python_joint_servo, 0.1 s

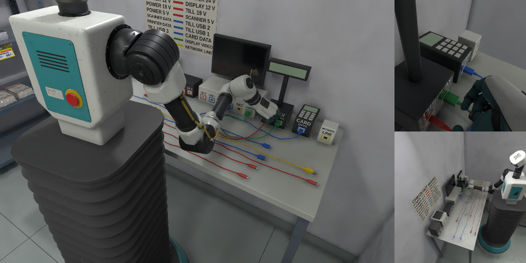R joints 19 12 82 -27 -79 100, 530 -422 61, 43 -2 -90, -5 -100 -1, 13, tips 17 27 106, 17 67 108, 6 44 74, -10 40 66, -21 39 59. Torso joints 433. Base. Camera -501 -496 695, 75 29 -59, 38 -92 3
arm.servo_j([0.330, 0.203, 1.428, -0.470, -1.380, 1.742])
arm.gripper.move(0.013)
arm.move_thumb(0.017, 0.027, 0.106)
arm.move_index(0.017, 0.067, 0.108)
arm.move_middle(0.006, 0.044, 0.074)
arm.move_ring(-0.010, 0.040, 0.066)
arm.move_little(-0.021, 0.039, 0.059)
torso.move(0.433)
base.move(0.000, 0.000, 0.000)

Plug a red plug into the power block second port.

arm.servo_j([0.237, 0.278, 1.567, -0.323, -1.324, 1.604])
arm.move_ring(-0.010, 0.041, 0.065)
